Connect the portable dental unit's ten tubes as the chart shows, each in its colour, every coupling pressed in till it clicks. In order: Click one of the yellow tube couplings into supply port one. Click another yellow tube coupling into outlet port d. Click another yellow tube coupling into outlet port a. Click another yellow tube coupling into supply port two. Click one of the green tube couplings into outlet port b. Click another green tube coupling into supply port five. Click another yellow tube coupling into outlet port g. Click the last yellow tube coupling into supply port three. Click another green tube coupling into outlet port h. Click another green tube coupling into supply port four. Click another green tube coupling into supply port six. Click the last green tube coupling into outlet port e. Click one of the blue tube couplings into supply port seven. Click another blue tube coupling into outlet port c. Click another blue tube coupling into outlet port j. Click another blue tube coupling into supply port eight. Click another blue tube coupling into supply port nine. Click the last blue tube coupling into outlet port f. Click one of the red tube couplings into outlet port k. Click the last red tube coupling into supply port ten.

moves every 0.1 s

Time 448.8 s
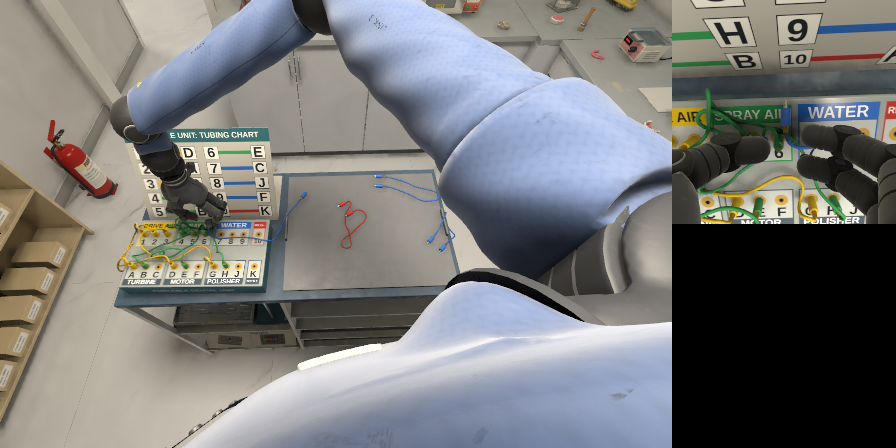C559 R400695376500600500600500494024t500477658i515523659m485523660e494557391 E475558

R501504508500496500500t500504498i500496499m500495499
R500510502t500501500i500500501m500499500e496505498
R500515499t500503499i500498499m500498499
R500516498501500500500t500499501i500500501m500500501
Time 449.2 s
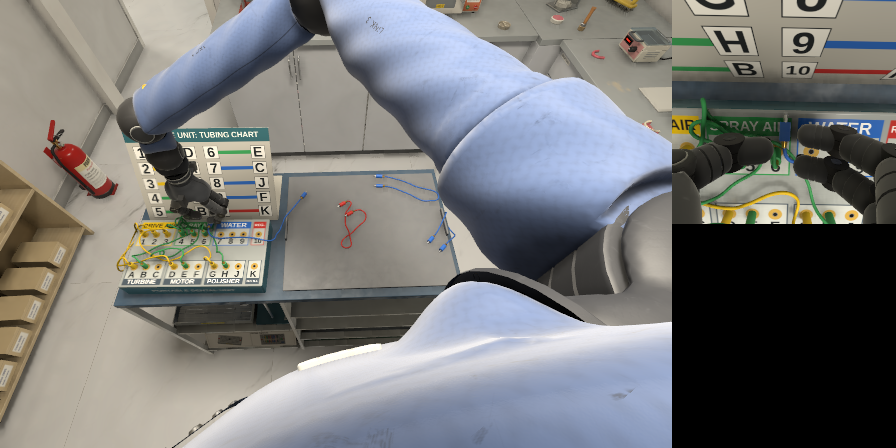C559 R400699378500600499600500498019t500479657i515521660m485520659e493558391 E475558

R500517498t500499501m500501501
R499515499
R500512499
R500509498
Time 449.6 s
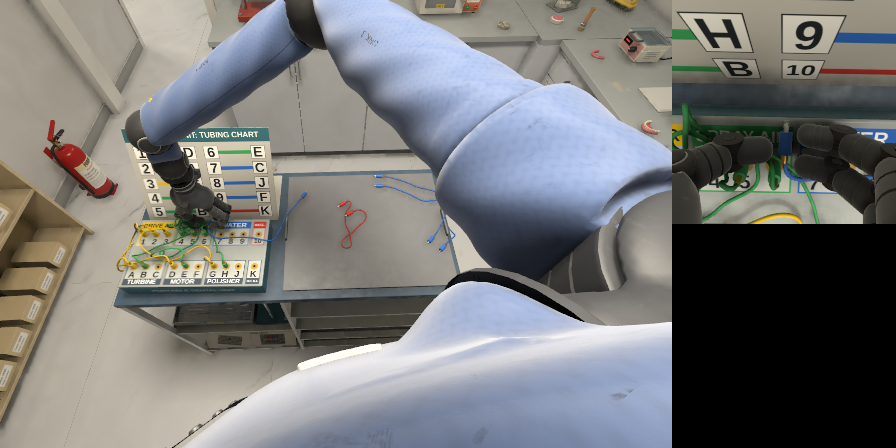C559 R400706378500600500600500498020t500479658i515521660m485520660e492563390 E475558

R499505498
R499503498
hold
R500499499
